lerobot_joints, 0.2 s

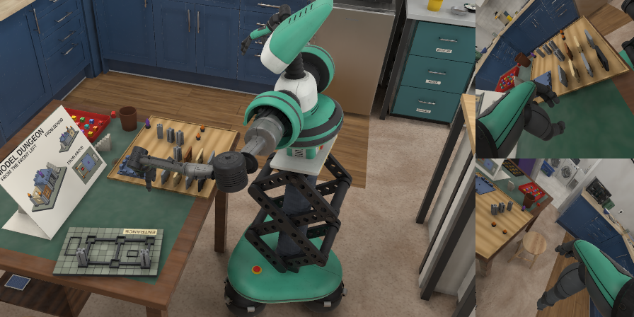R joints 7 59 49 139 85 -108 19, 335 -341 315, 1 0 -100, 98 20 1, 96, tips 15 -12 123, 21 106 124, 4 106 125, -13 107 122, -28 104 102. L joints 52 94 -56 99 126 -62 -71, 423 414 118, 0 1 -100, -44 90 1, 37, tips 15 -21 124, 24 -73 125, 6 -73 125, -10 -41 66, -21 -39 59. Torso joints 218. Base. Camera -339 1459 1255, 30 -72 -62, -91 -41 4
{"right_j1.pos": 7.3, "right_j2.pos": 59.1, "right_j3.pos": 48.8, "right_j4.pos": 139.4, "right_j5.pos": 84.7, "right_j6.pos": -108.2, "right_j7.pos": 18.7, "right_grip.pos": 100, "right_thumb_x.pos": 15.0, "right_thumb_y.pos": -12.1, "right_thumb_z.pos": 123.0, "right_index_x.pos": 21.1, "right_index_y.pos": 105.7, "right_index_z.pos": 124.2, "right_middle_x.pos": 4.0, "right_middle_y.pos": 106.3, "right_middle_z.pos": 125.3, "right_ring_x.pos": -12.5, "right_ring_y.pos": 106.7, "right_ring_z.pos": 121.6, "right_little_x.pos": -28.1, "right_little_y.pos": 104.4, "right_little_z.pos": 102.2, "left_j1.pos": 52.5, "left_j2.pos": 94.1, "left_j3.pos": -55.6, "left_j4.pos": 98.8, "left_j5.pos": 126.4, "left_j6.pos": -61.5, "left_j7.pos": -71.2, "left_grip.pos": 38, "left_thumb_x.pos": 14.7, "left_thumb_y.pos": -20.8, "left_thumb_z.pos": 123.9, "left_index_x.pos": 23.7, "left_index_y.pos": -72.6, "left_index_z.pos": 124.9, "left_middle_x.pos": 6.3, "left_middle_y.pos": -72.6, "left_middle_z.pos": 125.3, "left_ring_x.pos": -9.7, "left_ring_y.pos": -40.5, "left_ring_z.pos": 65.9, "left_little_x.pos": -21.0, "left_little_y.pos": -39.4, "left_little_z.pos": 59.4, "t1.pos": 218.4, "forward.pos": 0.0, "left.pos": 0.0, "turn_left.pos": 0.0}

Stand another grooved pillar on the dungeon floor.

{"right_j1.pos": 7.3, "right_j2.pos": 59.1, "right_j3.pos": 48.8, "right_j4.pos": 139.4, "right_j5.pos": 84.6, "right_j6.pos": -108.1, "right_j7.pos": 18.7, "right_grip.pos": 100, "right_thumb_x.pos": 14.9, "right_thumb_y.pos": -12.0, "right_thumb_z.pos": 123.1, "right_index_x.pos": 21.1, "right_index_y.pos": 105.6, "right_index_z.pos": 124.3, "right_middle_x.pos": 3.9, "right_middle_y.pos": 106.3, "right_middle_z.pos": 125.3, "right_ring_x.pos": -12.6, "right_ring_y.pos": 106.7, "right_ring_z.pos": 121.6, "right_little_x.pos": -28.2, "right_little_y.pos": 104.3, "right_little_z.pos": 102.2, "left_j1.pos": 53.5, "left_j2.pos": 87.1, "left_j3.pos": -52.9, "left_j4.pos": 101.5, "left_j5.pos": 117.5, "left_j6.pos": -60.6, "left_j7.pos": -59.8, "left_grip.pos": 39, "left_thumb_x.pos": 14.8, "left_thumb_y.pos": -20.5, "left_thumb_z.pos": 124.0, "left_index_x.pos": 23.7, "left_index_y.pos": -72.7, "left_index_z.pos": 124.8, "left_middle_x.pos": 6.3, "left_middle_y.pos": -71.9, "left_middle_z.pos": 125.3, "left_ring_x.pos": -9.9, "left_ring_y.pos": -40.7, "left_ring_z.pos": 65.0, "left_little_x.pos": -21.5, "left_little_y.pos": -39.4, "left_little_z.pos": 58.9, "t1.pos": 218.4, "forward.pos": 0.0, "left.pos": 0.0, "turn_left.pos": 0.0}
